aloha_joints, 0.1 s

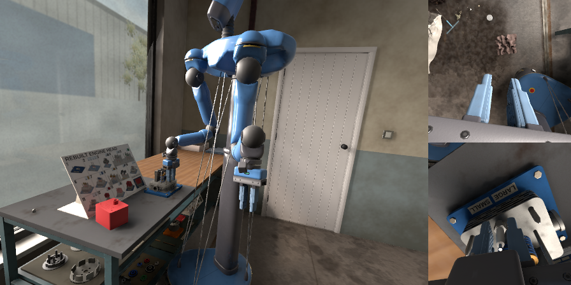R joints -3 -34 117 0 -83 -103, 216 -208 80, 0 0 -100, 96 27 0, 23. L joints 51 -8 125 -1 -107 144, 286 471 226, 10 14 -98, 26 -96 -11, 24. Torso joints 834. Base. Camera 762 862 527, -62 -77 -17, -78 62 8
[0.885, -0.133, 2.176, -0.010, -1.865, 2.513, 0.26, -0.050, -0.601, 2.050, 0.003, -1.451, -1.792, 0.24, 0.834, 0.000, 0.000, 0.000]

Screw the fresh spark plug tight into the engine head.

[0.885, -0.133, 2.176, -0.010, -1.865, 2.513, 0.26, -0.053, -0.600, 2.049, 0.002, -1.452, -2.137, 0.24, 0.834, 0.000, 0.000, 0.000]
